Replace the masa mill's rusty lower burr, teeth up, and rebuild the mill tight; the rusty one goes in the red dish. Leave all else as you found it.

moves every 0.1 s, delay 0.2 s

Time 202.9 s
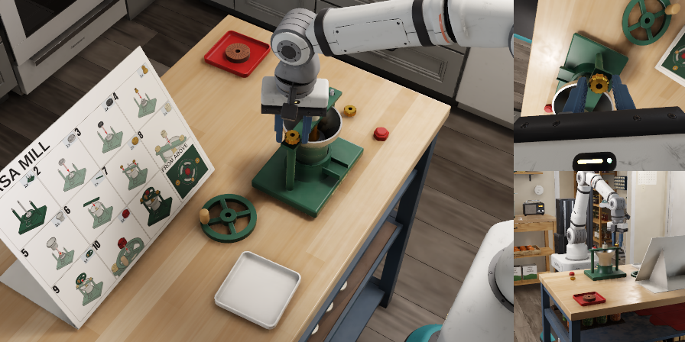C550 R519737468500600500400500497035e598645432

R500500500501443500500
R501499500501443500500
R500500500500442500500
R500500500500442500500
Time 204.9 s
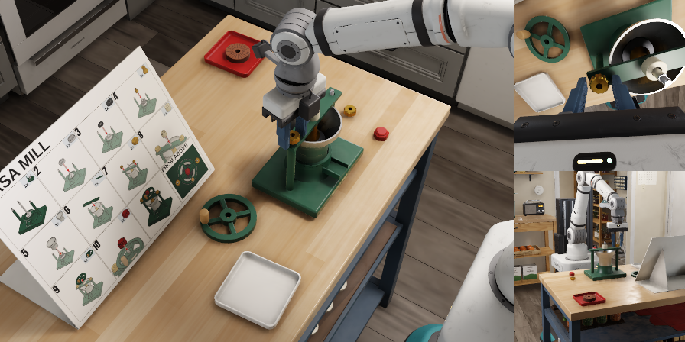C550 R519737467500600500570500571035e598645432

hold
R500500500
hold
hold
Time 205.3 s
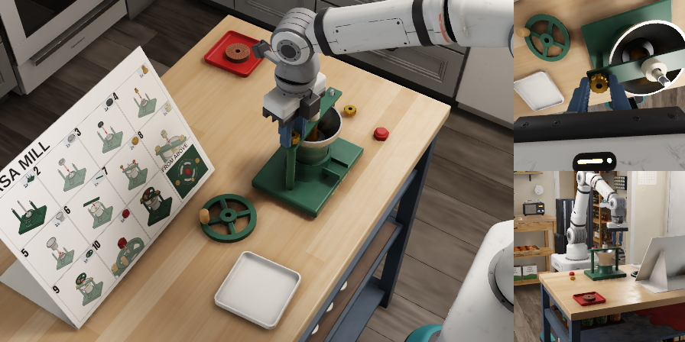C550 R519736467500600500570500572027e598645432

hold
R500500500500523500500
R500500500500545500500
R500500500500556500500
R500500500500556500500
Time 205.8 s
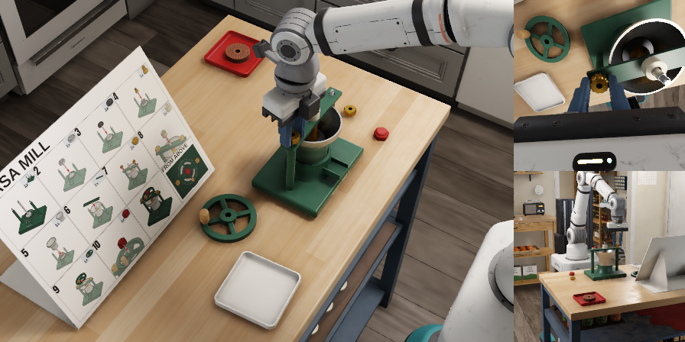C550 R519736467500600500577500563026e598645432

R500500500500556500500
R500500500500556500500
R500500500500557500500
R500500500500557500500
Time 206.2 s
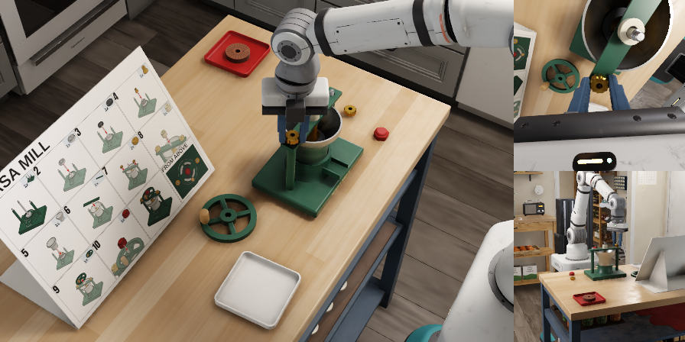C550 R519736467500600500599500489026e598645432

R500500500499556500500
R500500500499556500500
R500500500499557500500
R500500500499557500500
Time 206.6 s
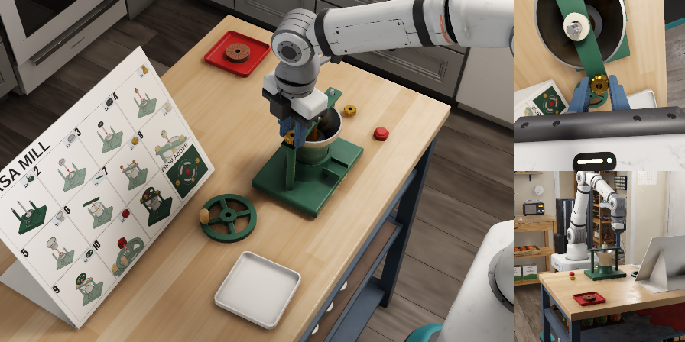C550 R519737467500600500561500420026e598645431

R500500500499556500500
R500500500499556500500
R500500500499557500500
R500500500499557500500
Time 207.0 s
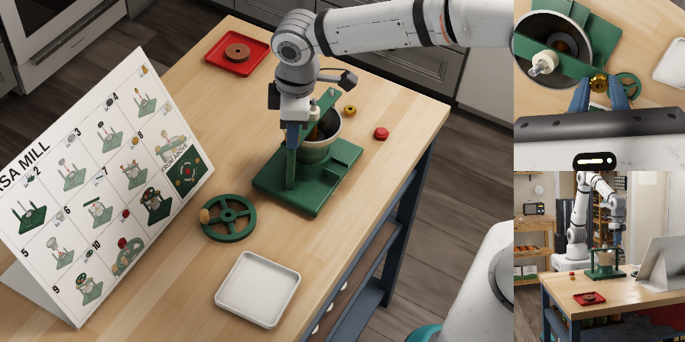C550 R519737467500600501484501401026e598645431

R500500500499556500500
R500500500499556501500
R500500500499557501500
R500500500499557501500
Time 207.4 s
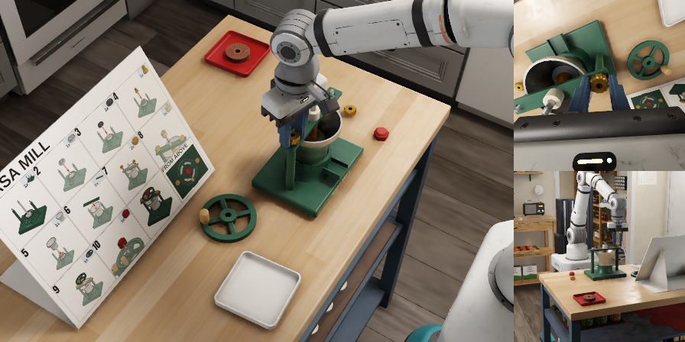C550 R519737467501600501418501443026e598645431

R500500500499556501500
R500500500499556501500
R500500500500556500500
R500500500500557500500
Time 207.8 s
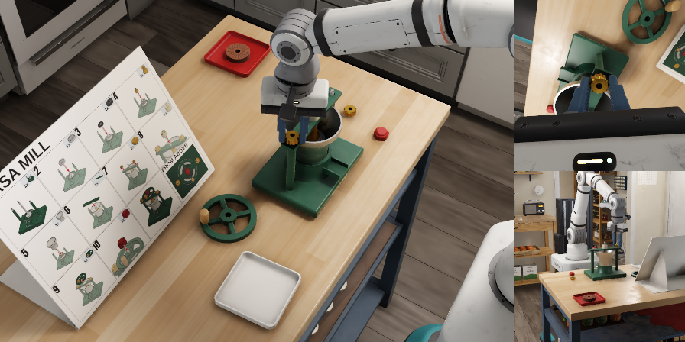C550 R519737467500600500402500520026e598645432

R500500500500557500500
R500500500500556500500
R500500500500556500500
R500500500499554500500
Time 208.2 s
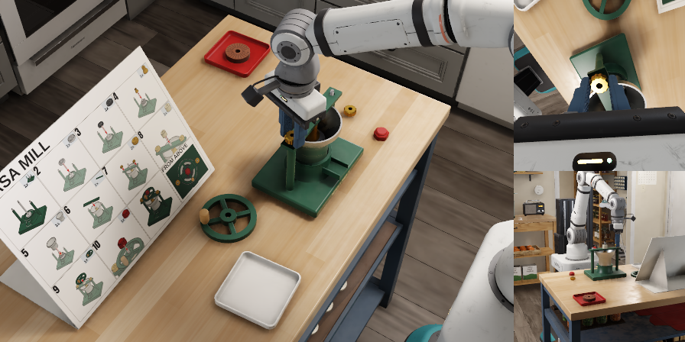C550 R519737467500600500447500585026e598645432

R500500500499540500500
R500500500500524500510
R500500500500511500509
hold
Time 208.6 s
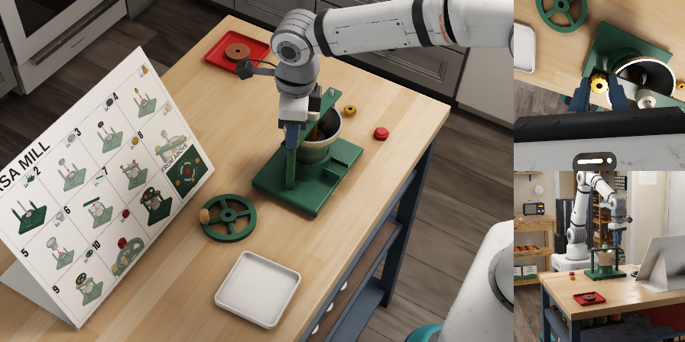C550 R520737467500600500516500599026e598645432

hold
R500500500500496500500
R500500500500478500500
R500500500500458500500
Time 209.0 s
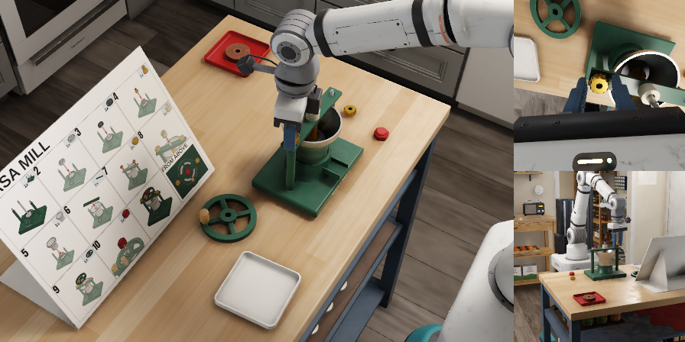C550 R519737467500600500525500597035e598645432

R500500500500447500500
R500500500500445500500
R500500500500445500500
R500499500500445500500
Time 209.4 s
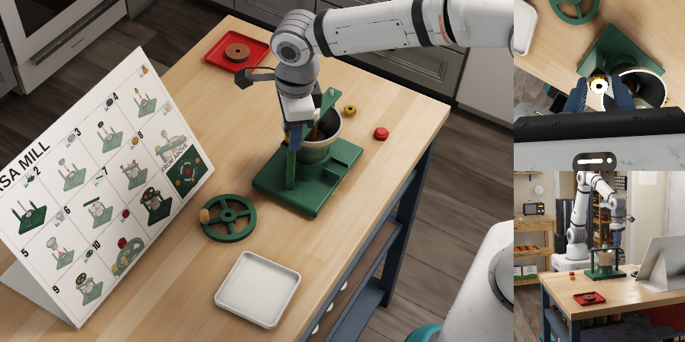C550 R519737467500600500477500597035e598645432

R500499500500445500500
R500500500500445500500
R501500500500446500500
R501500500500446500500
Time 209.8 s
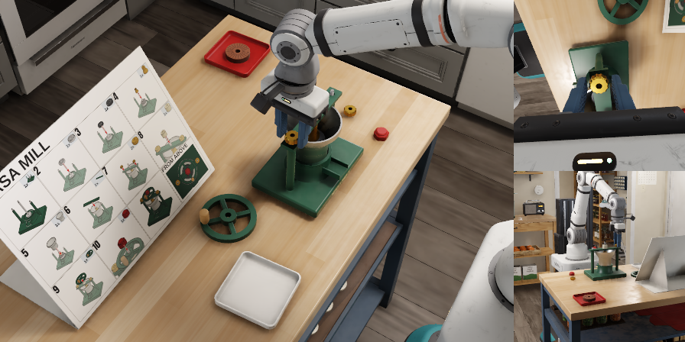C550 R519737467500600500414500552035e598645432

R500499500500445500500
R500500500500445500500
R500500500500445500500
R500500500500445500500
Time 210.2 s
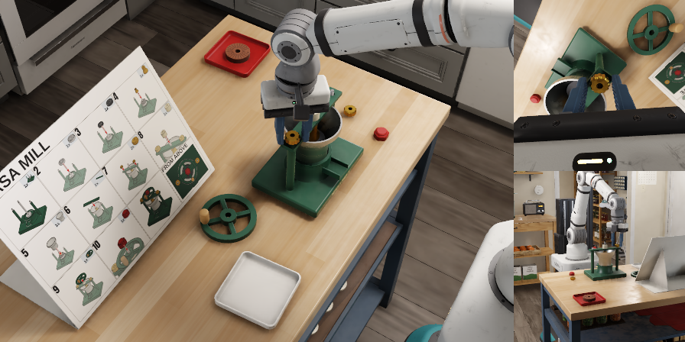C550 R520737468500600500403500477035e598645432

R500500500500445500500
R500500500500445500500
R500500500501445501500
R500499500501446501500
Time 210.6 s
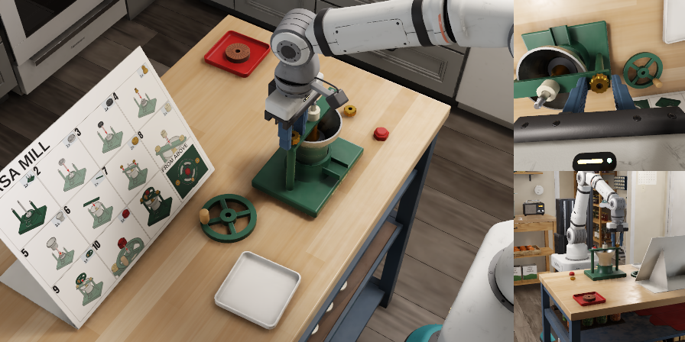C550 R519737468500600500448500415035e598645432

R500499500500446500500
R500500500500445499500
R500501500500445500500
R500500499501445501500
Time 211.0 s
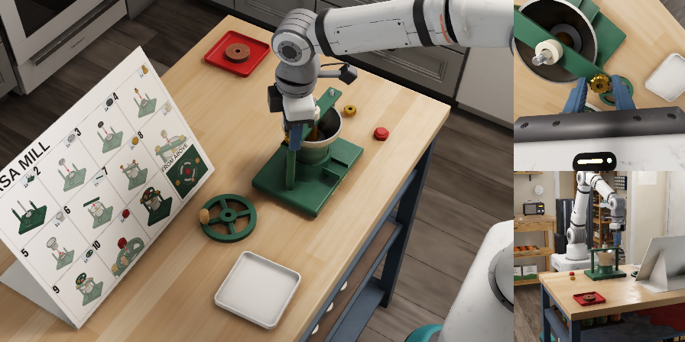C550 R519737467500600500523500403035e598645432

R501499500501445501500
R501499500501449500500
R500500500500467499500
hold
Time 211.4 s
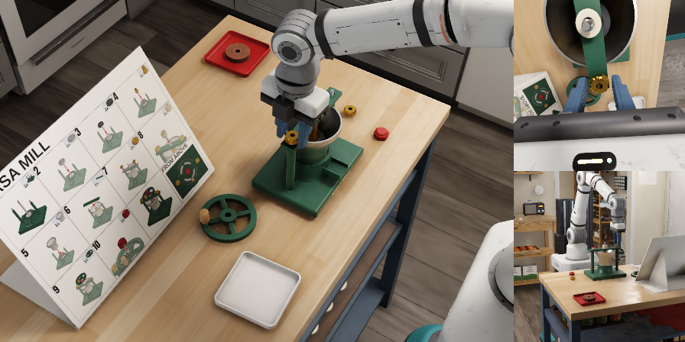C550 R519737467500600500585501448035e598645431

R500500500500498500500
R500500500500500501479
hold
R500500500
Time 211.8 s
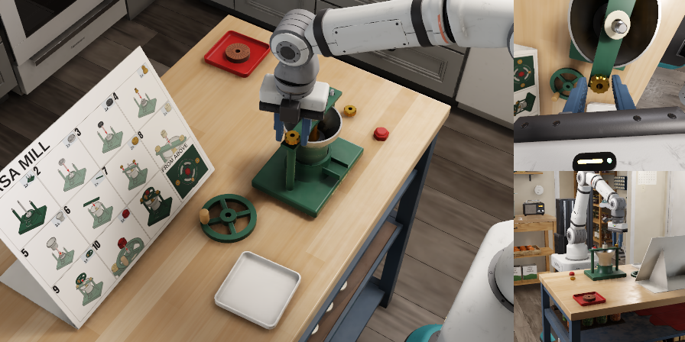C550 R519737467500600500597500475035e598645432

hold
hold
hold
R500499500500523500500
R500500500500547500500
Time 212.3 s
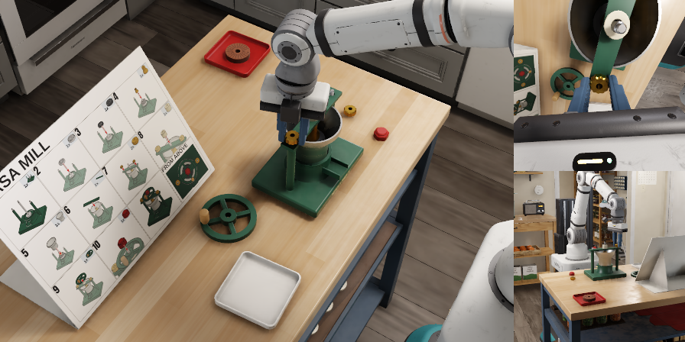C550 R519737467500600500597500475026e598645432

R500500500500558500500
R500500500499558500500
R500500500499558500500
R500500500499559500500
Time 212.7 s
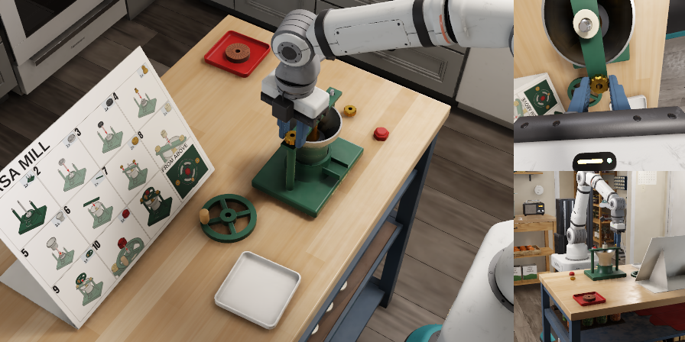C550 R519737467500600500571501430026e598645431

R500500500499559500500
R500500500499559500500
R500500500499558500500
R500500500499558500500
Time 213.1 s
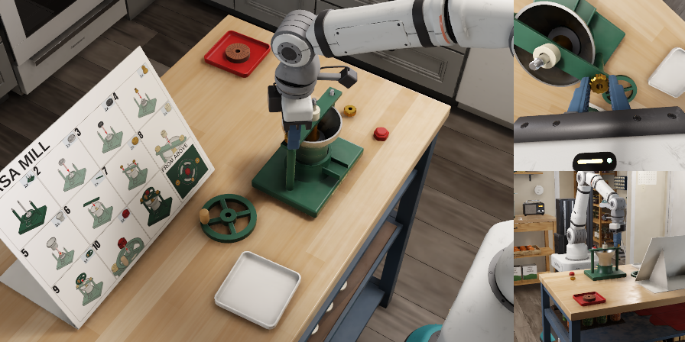C550 R519737467500600501496501400026e598645431

R500500500499559500500
R500500500499559501500
R500500500499559501500
R500500500499558501500
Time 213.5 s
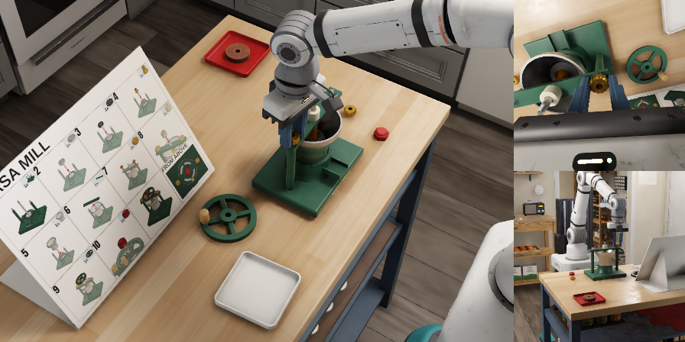C550 R519737467501600501423501436026e598645432

R500500500499558501500
R500500500499559501500
R500500500500559500500
R500499500500558500500
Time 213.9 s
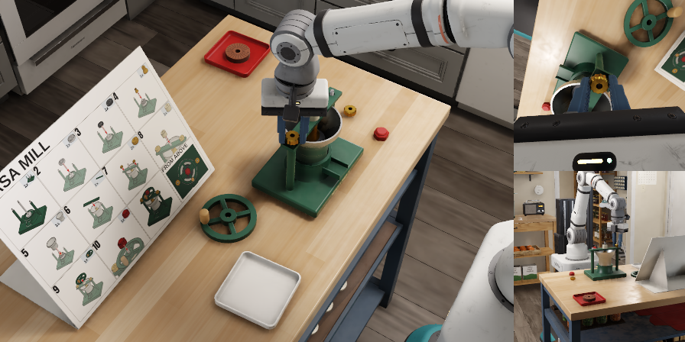C550 R519737467500600500401500514026e598645432

R500499500500558500500
R500499500500559500500
R500500500500559500500
R500500500500556500500
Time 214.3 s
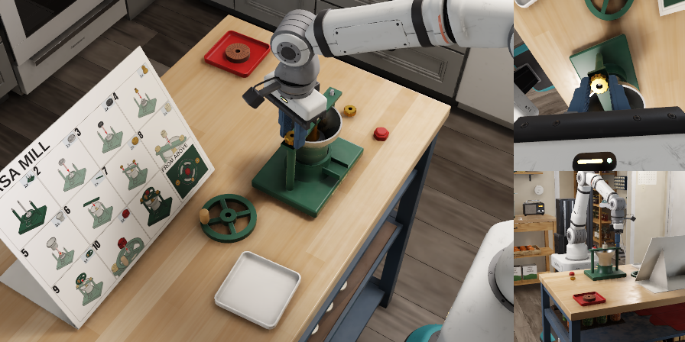C550 R519737467500600500444500583026e598645432

R500499500500541500500
R500499500500524500510
R500499500500511500509
hold
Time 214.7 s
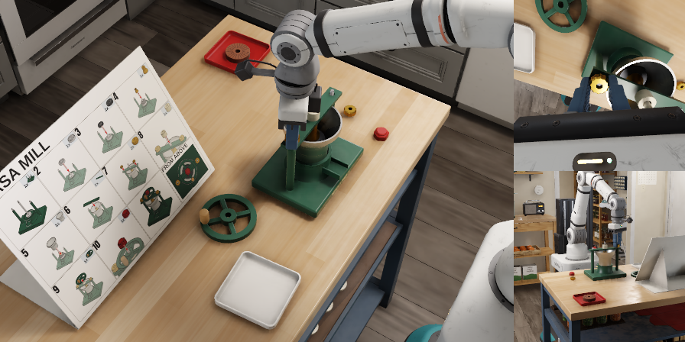C550 R519737467500600500516500599026e598645432

R500500500
R500500500500496500500
R500500500500476500500
R500500500500455500500
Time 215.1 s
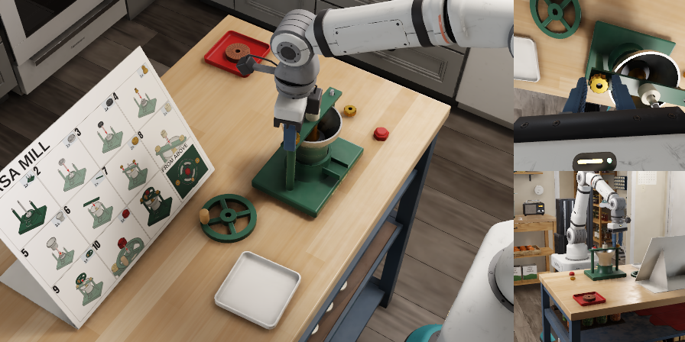C550 R519737467500600500525500597035e598645432

R500500500500444500500
R500500500500442500500
R500500500500441500500
R501500500500441500500
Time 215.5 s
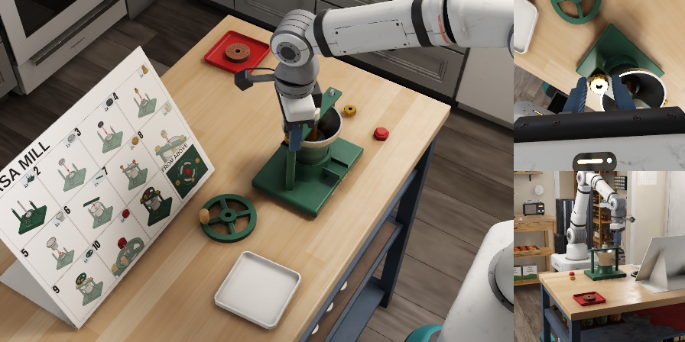C550 R519737467500600500473500596035e598645432

R501500500500442500500
R500500500500442500500
R500500500500441500500
R500500500500441500500
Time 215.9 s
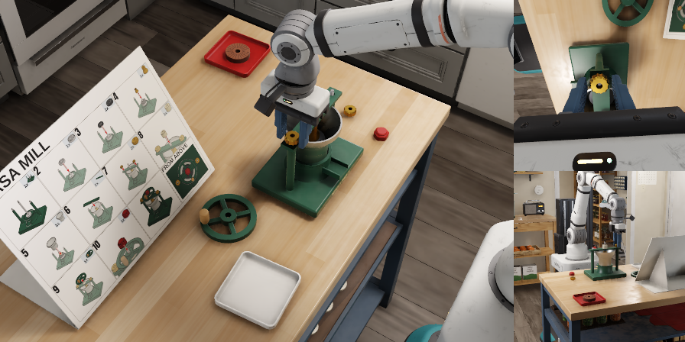C550 R520737468500600500411500545035e598645432

R500499500500442500500
R500499500500442500500
R500500500500441500500
R500500500500441500500
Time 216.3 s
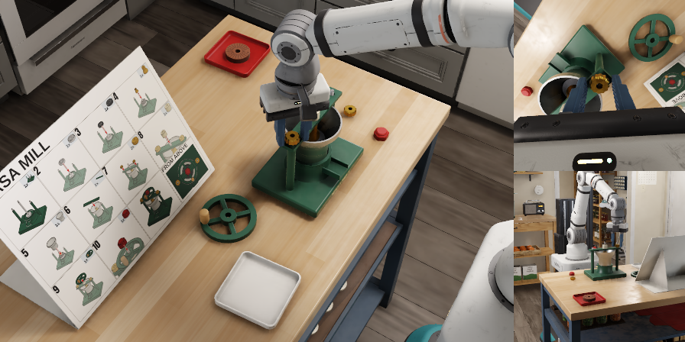C550 R519737468500600500407500463035e598645432

R500500500500442500500
R500500500501442500500
R500500500501441501500
R500499500500441501500
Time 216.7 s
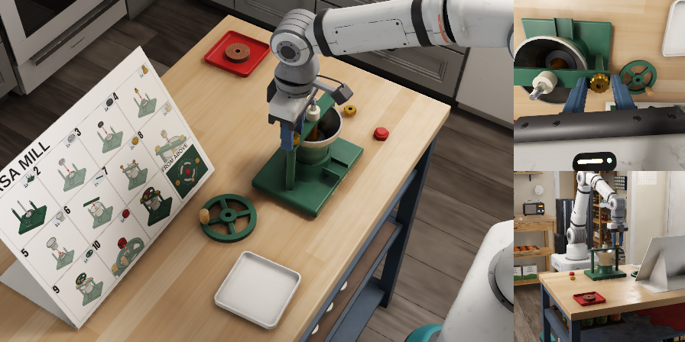C550 R519737468500600500465500406035e598645432

R501499500500442500500
R500500500501446500500
R500500499501465500500
R500500500500486500500
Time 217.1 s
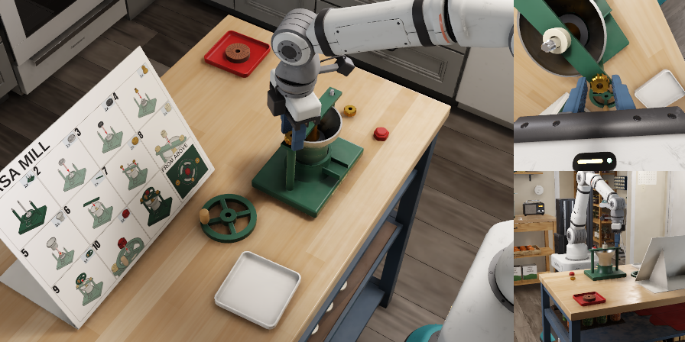C550 R519737468500600500546500411035e598645432

hold
R500500500500500500479
hold
hold
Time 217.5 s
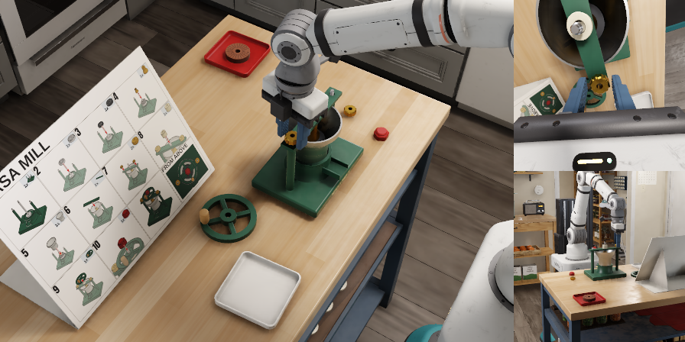C550 R519737468500600500571500430035e598645432

hold
hold
hold
hold
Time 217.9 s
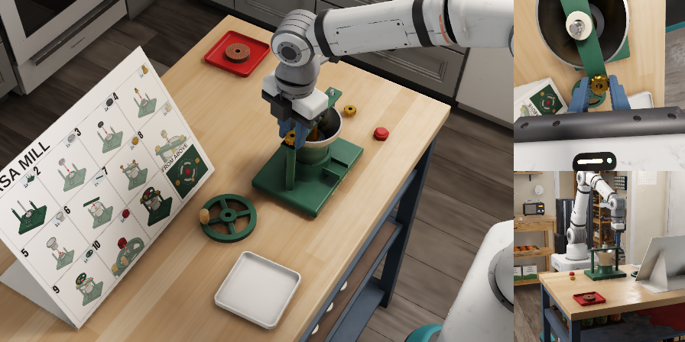C550 R519737467500600500571500430026e598645432

hold
R500500500500523500500
R500500500500546500500
R500500500499558500500
R500500500499558500500
R500500500499558500500
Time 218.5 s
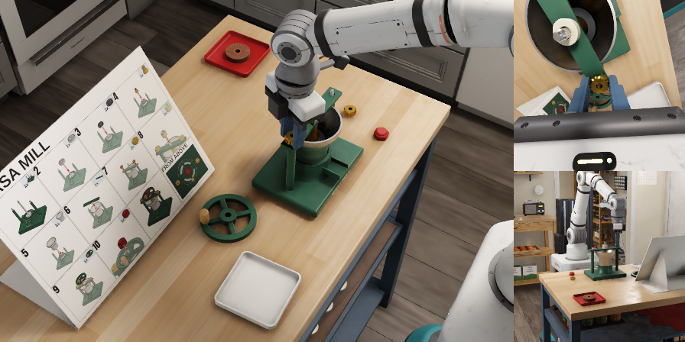C550 R519737467500600500546500411026e598645431

R500500500499558500500
R500500500499558500500
R500500500499559500500
R500500500499559500500
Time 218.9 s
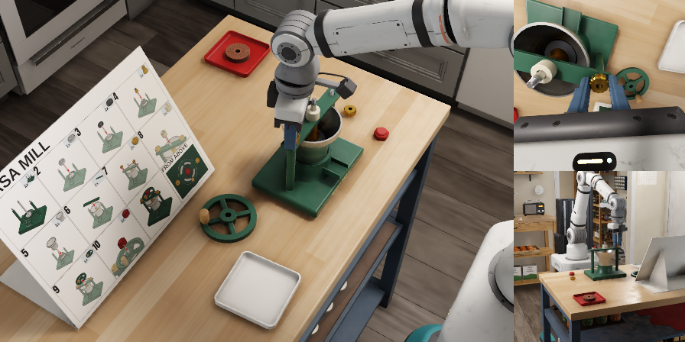C550 R519737467500600501466501406026e598645431

R500500500499558500500
R500500500499558501500
R500500500499558501500
R500500500499558501500
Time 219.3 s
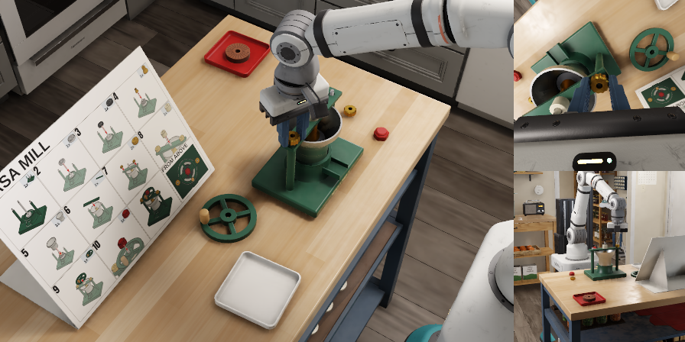C550 R519737468501600501407501462026e598645432

R500500500500558500500
R500500500500559500500
R500500500500559500500
R500500500500558500500
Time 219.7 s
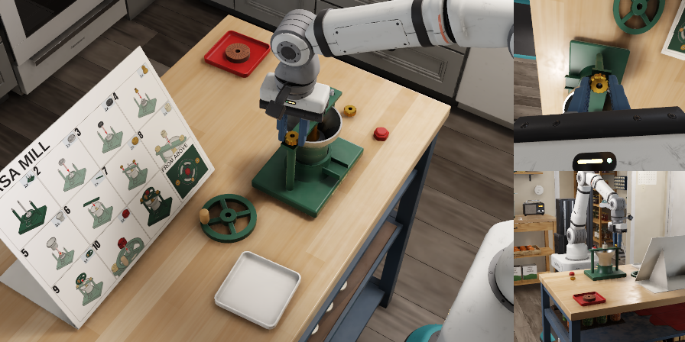C550 R519737467500600500410500543026e598645432

R500500500500554500500
R500500500500536500500
R500500500500516500500
hold
